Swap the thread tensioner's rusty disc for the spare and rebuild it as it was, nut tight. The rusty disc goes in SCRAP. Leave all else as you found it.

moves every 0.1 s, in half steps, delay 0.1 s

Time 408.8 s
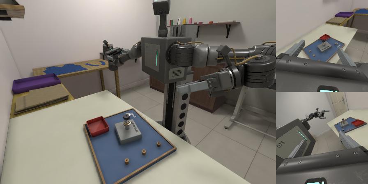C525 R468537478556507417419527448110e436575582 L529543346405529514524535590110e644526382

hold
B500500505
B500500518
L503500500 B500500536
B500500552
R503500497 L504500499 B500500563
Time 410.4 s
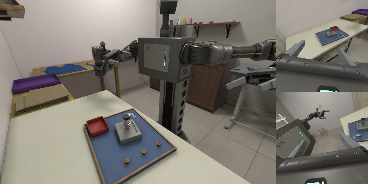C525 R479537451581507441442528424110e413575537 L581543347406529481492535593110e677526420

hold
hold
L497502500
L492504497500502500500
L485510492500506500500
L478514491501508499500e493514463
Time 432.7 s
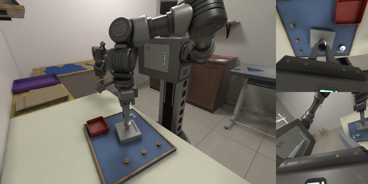C525 R479537451580507441442528424110e413575537 L485575354500600500454500589023e546491357

L501496501499378499500e498494504
L501496501500376500500e499500501
L501496501500378500500e500494503
L501496501500376500500e499498501
L501496501500378500500e497496503
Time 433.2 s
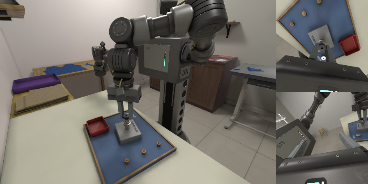C525 R479537451581507441442528424110e413575537 L485575353500600500400500505023e546490357

L501496501500376500500e497498503
L501496501500378500500
L500496500500376500500e499498501
L500496500500378500500
L500496500500376500500e498492504
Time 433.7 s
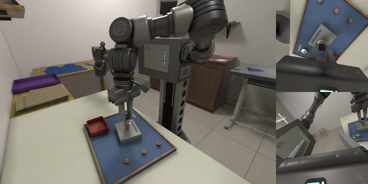C525 R479537451581507441442528424110e413575537 L486575354500600500445500416023e546490357

L500496500500378500500
L500496500500376500500e497492506
L500496500500376500500
L500496500500378500500e499504499
L500496500500382500500e500504497
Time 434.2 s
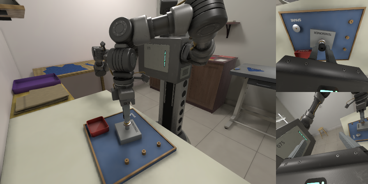C525 R479537451581507441442528424110e413575537 L486575354500600500545500411023e546491357

L500496500500406500500e500494503
L500496500500434500510
L500496500500464500506
hold
L501502501500520500500
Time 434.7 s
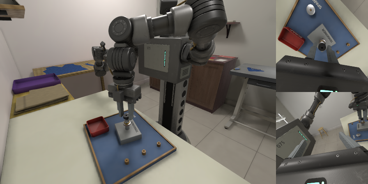C525 R479537451580507441442527424110e413575537 L485574354500600500588500453030e546491357

L501502501500554500500
L500500500500588500500e498484510
L500500500500610500500
L500500500500622500500
L500500500500622500500e497478514
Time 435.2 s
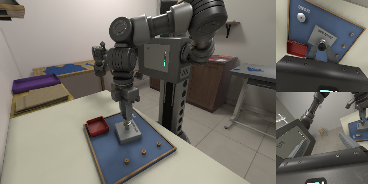C525 R479537451581507441442528424110e413575537 L485574354500600500544500410029e546488358

L501500499500622500500e497486508
L500498500500624500500
L501500501500624500500e500504497
L500500500500624500500
L500500500500622500500e500506497
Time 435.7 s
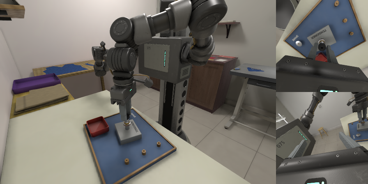C525 R479537451581507441442527424110e413575537 L485574354500600500445500417029e545486360

L500498500500622500500
L501500501500624500500e500500500
L500500500500624500500
L500500500500624500500e501502499
L500498500500622500500
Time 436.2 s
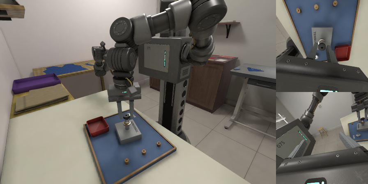C525 R479537451580507441442527424110e413575537 L485574354500600500400500506029e545486360

L500500500500622500500e502504496
L501500499500624500500
L500500500500622500500e503504497
L500500500500624500500
L500500500500624500500e503504497
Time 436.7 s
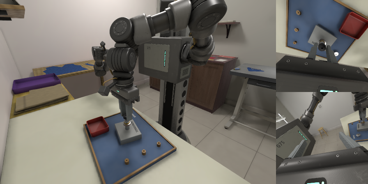C525 R479537451580507441442528424110e413575537 L485574354500600500454500589029e545486360

L500498500500624500500
L501498501500622500500e503504494
L501500501500624500500
L500500500500622500500e502506496
L500500500500622500500
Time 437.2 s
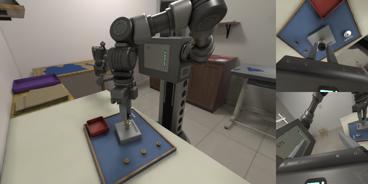C525 R479537451581507441442527424110e413575537 L485574354500600500555500584029e545486360

L500500500501620499500
L500500500501620499500
L500498500500606500500
L500498500500588500489
L501500499500554500500
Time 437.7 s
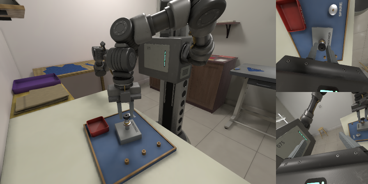C525 R479537451581507441442527424110e413575537 L485574354500600500600500502029e545483362

L500500500500528500500
hold
L500500500500502500500
L500500500500500500492
hold
hold
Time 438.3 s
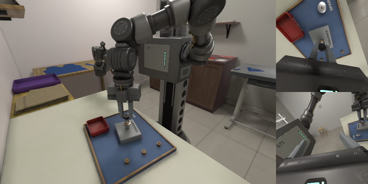C525 R479537451581507441442527424110e413575537 L485574354500600500599500483023e544482363

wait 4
L500502500
hold
hold
L500502500500460500500
L500502500500418500500
L501502499500388500500
L501502499500382500500
L501502499500378500500
L501502499500376500500
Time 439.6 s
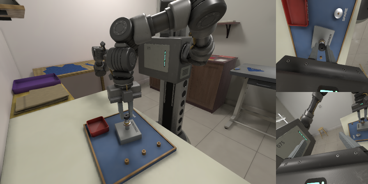C525 R479537451580507441442527424110e413575537 L485574354500600500584500555023e545487359

L501502499500376500500
L501502499500376500500e503518489
L503502500500376500500e503504497
L503502500500376500500
L501502501500376500500e500498500
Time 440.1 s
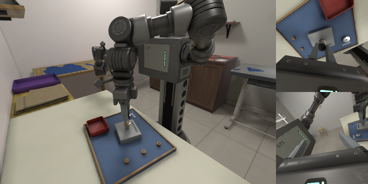C525 R479537451580507441442528424110e413575537 L485574354500600500494500600023e546490357

L501502501500378500500
L501502501499378499500e498494504
L501502501500378500500
L501502501500376500500e500496503
L501502501500376500500e499498501
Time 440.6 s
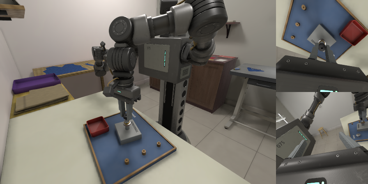C525 R479537451581507441442528424110e413575537 L485574353499600500411500546023e546490357

L501502501500376500500
L501502501501376499500e497502500
L501502501501376499500e499498501
L501502501500378500500e498494504
L501502501500376500500
